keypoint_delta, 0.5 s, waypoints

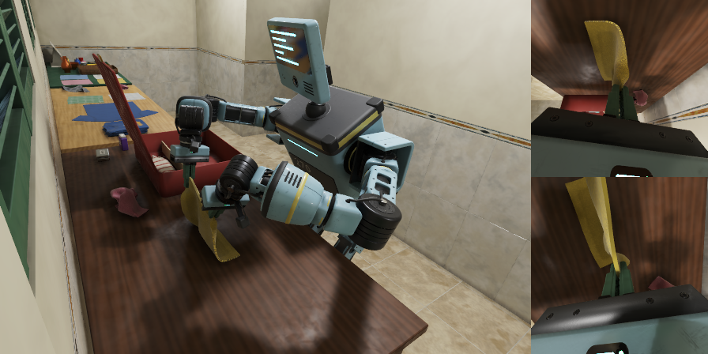R -216 485 884, -4 97 -23, -84 -16 -53, 3. L -110 484 720, -35 81 47, -90 -15 -41, 4. Base. Camera 654, 3 45 89, 100 -6 0

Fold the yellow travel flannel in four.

R469545481495500494502500499 L469545480502499503495500496 B500500500
